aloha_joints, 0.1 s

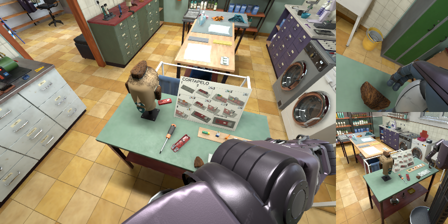R joints -41 59 -16 51 67 -52 142, -64 -597 907, 0 0 -100, -97 -24 0, 41, tips 13 12 105, 20 66 105, 5 67 105, -8 34 55, -18 33 50. Torso joints 939. Base. Head -35 53. Camera 109 -47 1652, 50 -34 -80, -57 -82 0
[-0.711, 1.035, -0.272, 0.885, 1.172, -0.906, 2.485, 0.51, 0.013, 0.012, 0.105, 0.020, 0.066, 0.105, 0.005, 0.067, 0.105, -0.008, 0.034, 0.055, -0.018, 0.033, 0.050, 0.939, 0.000, 0.000, 0.000, -0.606, 0.923]

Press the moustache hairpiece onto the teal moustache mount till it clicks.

[-0.621, 0.987, -0.298, 0.789, 1.143, -0.910, 2.446, 0.39, 0.013, 0.020, 0.104, 0.020, 0.063, 0.105, 0.005, 0.064, 0.105, -0.008, 0.034, 0.056, -0.018, 0.033, 0.049, 0.939, 0.000, 0.000, 0.000, -0.606, 0.923]
